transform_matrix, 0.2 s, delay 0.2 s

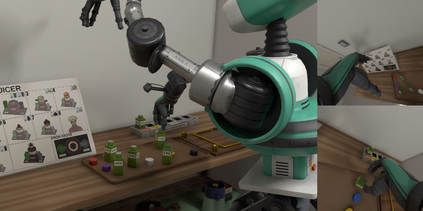R 526 -288 100, 1 0 -100, 72 -69 0, 47, tips 15 16 124, 24 78 125, 6 78 125, -10 40 66, -21 39 59. L 596 -13 494, 0 0 -100, -100 0 0, 96, tips 15 12 123, 21 -106 124, 4 -106 125, -13 -107 122, -28 -104 102. Base. Camera -231 1146 637, 46 -85 -27, -87 -48 4
right matrix: 0.689 0.725 0.008 0.526 0.725 -0.689 0.003 -0.288 0.008 0.004 -1.000 0.100; gripper: 0.047; thumb: 0.015 0.016 0.124; index: 0.024 0.078 0.125; middle: 0.006 0.078 0.125; ring: -0.010 0.040 0.066; little: -0.021 0.039 0.059
left matrix: 0.000 -1.000 -0.003 0.596 -1.000 0.000 -0.002 -0.013 0.002 0.003 -1.000 0.494; gripper: 0.096; thumb: 0.015 0.012 0.123; index: 0.021 -0.106 0.124; middle: 0.004 -0.106 0.125; ring: -0.013 -0.107 0.122; little: -0.028 -0.104 0.102
base: 0.000 0.000 0.000

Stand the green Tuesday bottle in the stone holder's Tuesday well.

right matrix: 0.703 0.711 -0.006 0.516 0.711 -0.703 0.002 -0.282 -0.003 -0.006 -1.000 0.093; little: -0.021 0.039 0.058
left matrix: 0.000 -1.000 -0.004 0.596 -1.000 0.000 -0.002 -0.013 0.002 0.004 -1.000 0.493
